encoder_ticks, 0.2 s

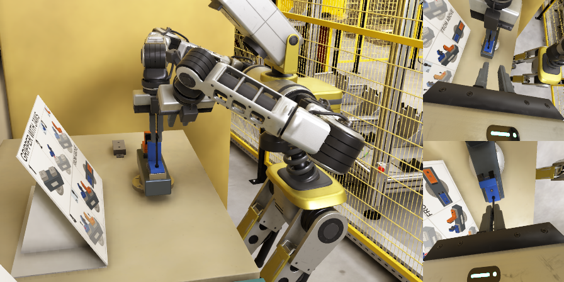R joints 113 3 -92 82 -67 92 -7, 399 59 180, 0 0 -100, -100 8 0, 4. L joints 115 71 -87 104 -40 84 -47, 377 209 272, 0 -70 -71, -100 0 0, 22. Torso joints 359. Base. Camera 607 1196 611, -28 -89 -36, -96 29 3
3334,2085,999,2981,1285,3100,1971,4,3353,2856,1059,3236,1589,3003,1508,22,359,0,0,2048

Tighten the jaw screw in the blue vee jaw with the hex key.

3369,2082,956,2980,1326,3067,2268,0,3353,2855,1060,3234,1589,3004,1509,22,359,0,0,2048
